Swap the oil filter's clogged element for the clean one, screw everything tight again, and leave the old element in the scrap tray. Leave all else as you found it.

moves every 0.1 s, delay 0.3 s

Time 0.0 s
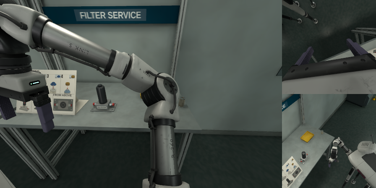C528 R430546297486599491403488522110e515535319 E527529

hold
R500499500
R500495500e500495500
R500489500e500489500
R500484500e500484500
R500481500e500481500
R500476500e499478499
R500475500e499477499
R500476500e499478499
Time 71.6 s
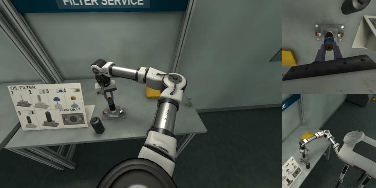C544 R449624366500600500415500448024e532568331 E495544

R500500500500495500500
hold
hold
R500492500500502500500
R500484500500507500500
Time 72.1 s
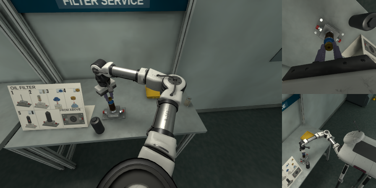C544 R449624366500600500435500424024e532569331 E495544

R504483500500521500500
R509487500500535500500
R515495500501545500500
R520502500501551500500
R524509501500553500500
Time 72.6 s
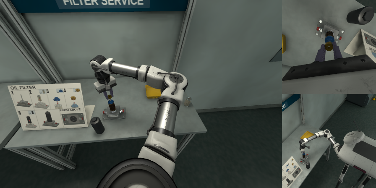C544 R451617366500600500411500454024e534565330 E495544

R526513501500554500500
R528517501500554499500
R529520501501554499500
R530522501501554500500
R531524501501553500500
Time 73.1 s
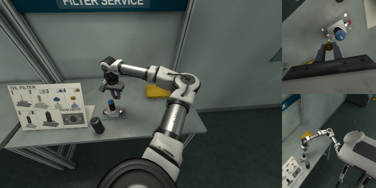C544 R463623366500600500409501540024e544564325 E495544

R530525500500553500500e522511486
R530526500500554500500
R529527501501554500500
R528527501501554499500
R526528500500554499500
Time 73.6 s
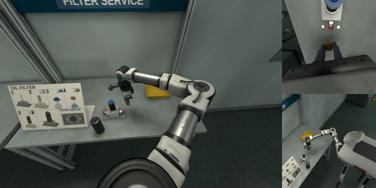C544 R480636367500600499485501599024e555569318 E495544

R524529500500553499500
R521529500501552500500
R516529501501549500500e509517493
R510526500500537499500
R504521500500524499500
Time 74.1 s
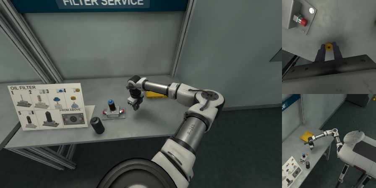C544 R494653367500600500581500559024e563575312 E495544

R501511500501512500500
hold
R500500500500500500500
hold
R500500500
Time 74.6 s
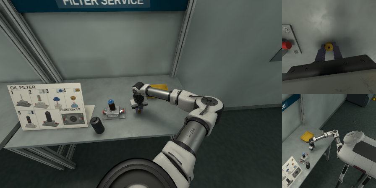C544 R496660368500600500595500531024e564580311 E495544

R500504500
R500508500
R500508500
R500505500
hold
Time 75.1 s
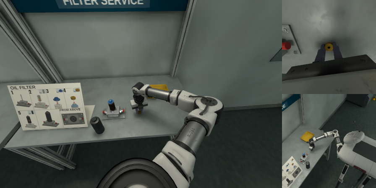C544 R496663368500600500595500531024e563580311 E495544

hold
R500502500500500500518
hold
hold
hold
hold
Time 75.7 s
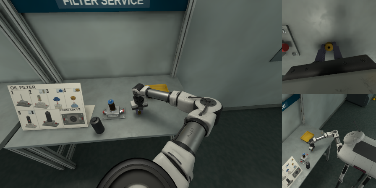C544 R496663368499600500595500531024e563581311 E495544

hold
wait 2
R499490500501499501500
R497476500503498502500
R492459502508494507500
R485450502512490511500
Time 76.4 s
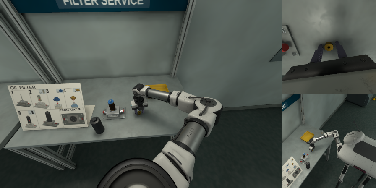C544 R496663368499600500595501531042e564580311 E495544

R474448502515488513500e516494481
R464450501517488514503
R455456501518488513500
R449461500518489512504
R445466499518489511500
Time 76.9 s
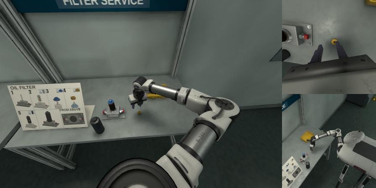C544 R485637368478595521587509549042e571575303 E495544

R444469499518490510500
R447474499518491510500
R453481498518492509500
R468493499514494507500
R483503500509496504500
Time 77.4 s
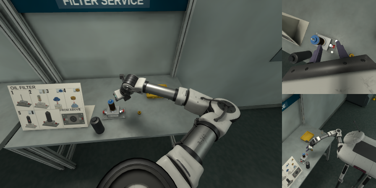C544 R459620367457580542575506566046e567577307 E495544

R494507500
R498506500
R500503500
hold
hold
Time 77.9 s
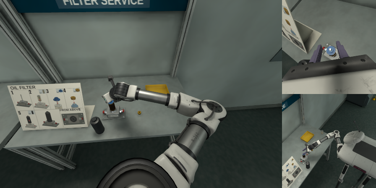C544 R447618367447567551569500572046e565584309 E495544

hold
R500508500501500500497
R500514499501500500493
R501515499
R501513499500500500492
R500510499
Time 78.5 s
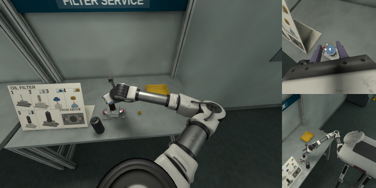C544 R447621367447567552569500572046e565586309 E495544

R500506500
hold
hold
R500500500499500500462
hold
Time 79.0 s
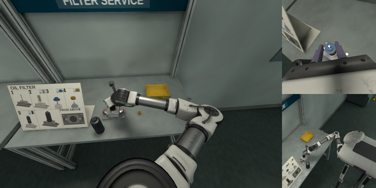C544 R448626366447567552569500572038e565589308 E495544

hold
hold
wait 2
R500492500
R500483500
R500479500
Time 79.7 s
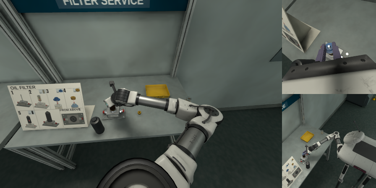C544 R448626366447567551569500572021e565589308 E495544

R500480502
R501484512500502500500
R502491525500504500500
R502501541500505500500e487495513
R503509554500506500500
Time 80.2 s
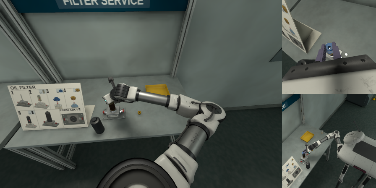C544 R448617367447567551570500572021e565583310 E495544

R504515560500507500500
R504519561501508500500
R504523559501508500500
R503528556501508500500
R503538550501508500500
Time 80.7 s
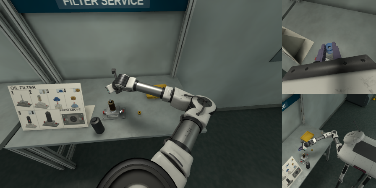C544 R449622396453568557578501563021e555585318 E495544

R503546542501508500500e474523512
R503552531501508500500e478526507
R503554520502508500500e481530503
R502546510502506500500
R501533503501504500500
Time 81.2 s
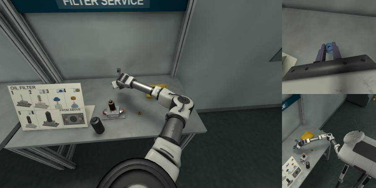C544 R450640420461567563585501552021e541595325 E495544

R500518499
hold
hold
hold
R500505500
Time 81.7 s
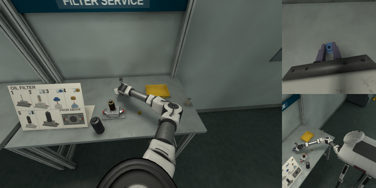C544 R450657424466566567589500545021e537605325 E495544

R500509500
R500509500
R500505501
R500503500
hold
hold
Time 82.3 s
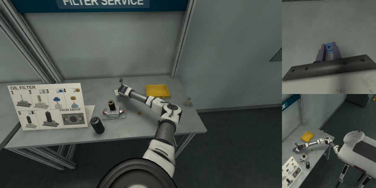C544 R450660424466566567589500546021e537606324 E495544

R500501500
hold
hold
hold
R500500500
hold
hold
hold
R500500500500500500521
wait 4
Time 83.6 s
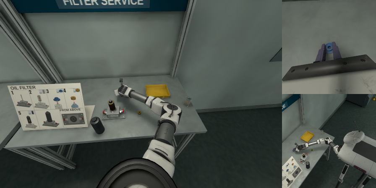C544 R450660424466566567589500545021e537606324 E495544

hold
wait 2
R500490500500499500500
R500478499500498500503
R500463493500496500500
R498453484500494500506
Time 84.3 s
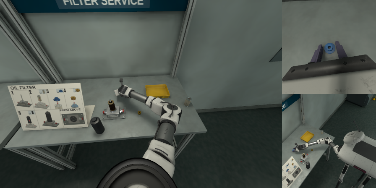C544 R450658424465566567589500546042e537605324 E495544

R497451473500493500500e522473495
R497456464500492501504e525475491
R497463456500492501500e527479487
R496468450500492501506
R495472447500492501500
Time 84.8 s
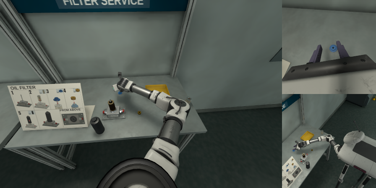C544 R450638415460566564584500554052e547593322 E495544

R495476445500493501505
R495480444501493501500
R496482445501493501503e519491483
R496488452501493501500e516492485
R497496462500494501500e512501487
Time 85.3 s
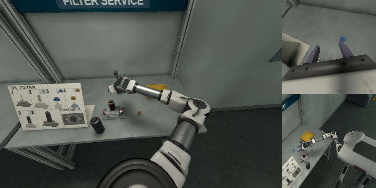C544 R448621384449564558575500566063e560588313 E495544

R498512477500496501500e507513490
R499527490500498500500e502518494
R499535498500499500500
R499536500
R500529499
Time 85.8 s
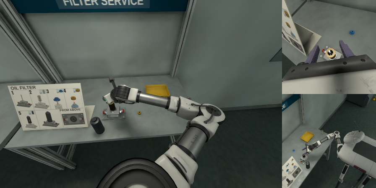C544 R447623367444563554569500572066e566590307 E495544

R500521499
R500513500
R500508500500500500460
R500504500500500500460
R500501500500500500460
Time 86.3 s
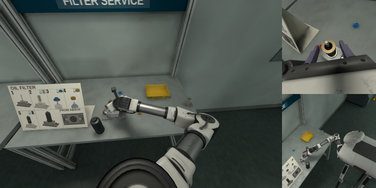C544 R447637367444563554569500572066e565600305 E495544

R500500500500500500460
R500500500500500500460
R500500500499500500490
R500500500499500500490
R500500500500500500490
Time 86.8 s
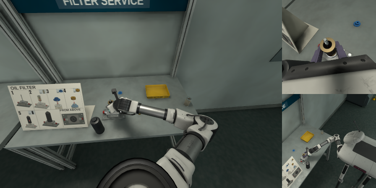C544 R447638367444562554569500572039e565601304 E495544

hold
hold
hold
hold
R500488500
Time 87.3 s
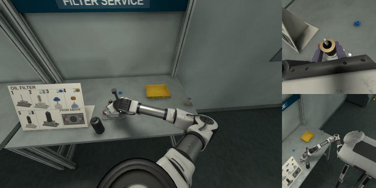C544 R447638367444563554569500572039e565601304 E495544

R500475500e502481505
R500465500e502472507
R500459501
R500456500
R500456500
R502462502500501500500
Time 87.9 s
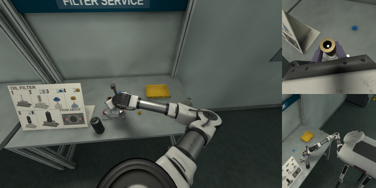C544 R447624367444563554569500572039e566591307 E495544

R506471505499503500500
R519486513499506499500e506484494
R533499521498509498500
R543509527498511498500
R548515530498513498500
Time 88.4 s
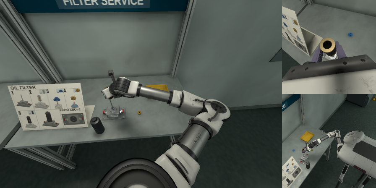C544 R451608370447564556572500569039e567579307 E495544

R550517531498513499500
R550518531498513499500
R550519531499513499500
R550519531500513499500e506508490
R550519531500512499500e505505492
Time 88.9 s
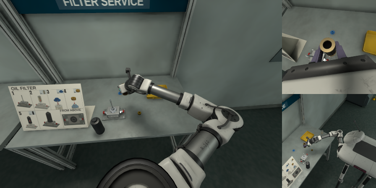C544 R476616386462568563586501551039e574582299 E495544

R550518531501512499500
R549518531501512499500
R549518530501513500500
R549519530502513500500
R549520530503513500500
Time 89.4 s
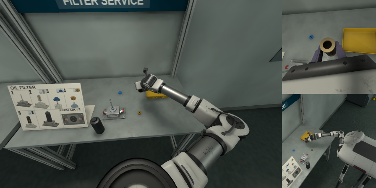C544 R502625404478568570595500530039e576586295 E495544

R547522529503512500500
R542522526503512500500e495514503
R530521519503509500500
R517518511503506500500
R507511504
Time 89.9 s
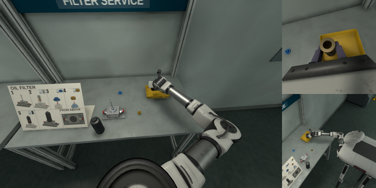C544 R528636420495565576600500507039e574594295 E495544

hold
R500500500500501500500
hold
hold
R500511500
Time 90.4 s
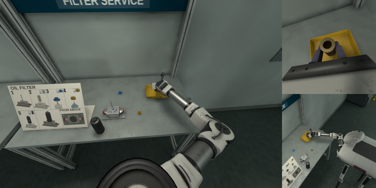C544 R533641423499563578600500501039e573598296 E495544

R500521500
R499524500
R499520500
R500514499
R500508499
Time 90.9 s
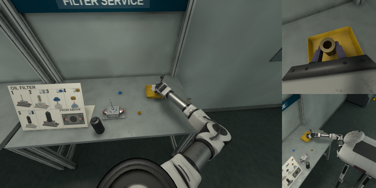C544 R533648423499563578600500501039e571603295 E495544

R500503500
R500503500
hold
hold
R500500500500500500500
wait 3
R500501500500500500527
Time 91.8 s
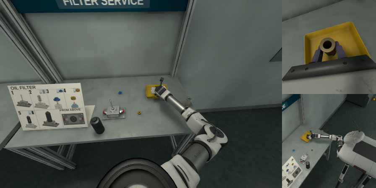C544 R533652423499562578600500501039e571605295 E495544

hold
hold
hold
hold
hold
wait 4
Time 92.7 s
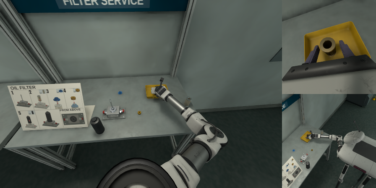C544 R533652423499562578600500501066e571606295 E495544

R500488500499500500500
R500476500
R503469499500501500500
R509470495500502500500
R523476486499505500500e513485486
R538484477498508500500e517488476
R548489470498509500500e519492467
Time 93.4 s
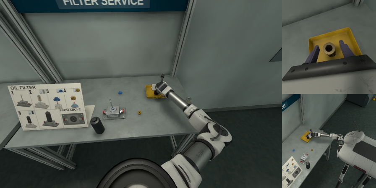C544 R536639421501563578600500499066e573600294 E495544

R552492467499509500500e518495464
R554494467500509500500e517496460
R554496467500510500500e514496462
R554496466499510500500
R553498466499509500500
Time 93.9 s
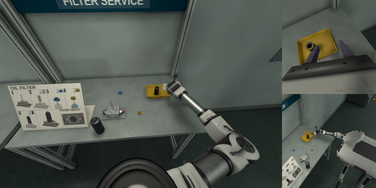C544 R559634407512564575599500484066e583595277 E495544

R550501469500509500500
R544505473501509500500
R529509482501507500500
R515513491500504500500
R505512497
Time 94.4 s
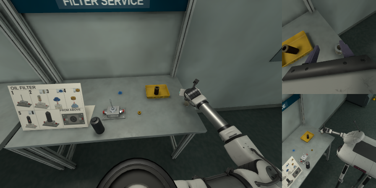C544 R587634390525564572594500467066e587596258 E495544

R501508499
hold
R500501500
hold
hold
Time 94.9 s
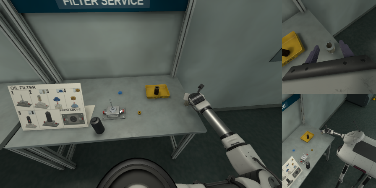C544 R591639387528564571593500464066e587599256 E495544

R502505508
R505511516
R504520513e497506513
R502527506
R501524501
R500518500
R500512500
